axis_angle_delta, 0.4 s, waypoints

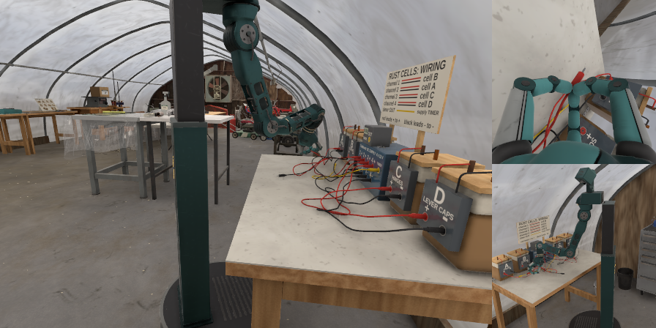R 532 170 78, 56 46 -69, 81 -9 58, 3, tips 0 -12 136, 6 4 134, -8 5 137. Base. Camera -205 -926 327, 31 92 -25, 95 -32 2

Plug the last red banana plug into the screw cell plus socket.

position: 2.0 -3.1 0.9; rotation: 0.05 -0.02 -1.00 30.2; gripper: 0.0; thumb: 0.0 0.5 -0.3; index: -0.4 -0.2 -0.3; middle: 0.8 -0.4 -0.6
base: 0.0 0.0 0.0
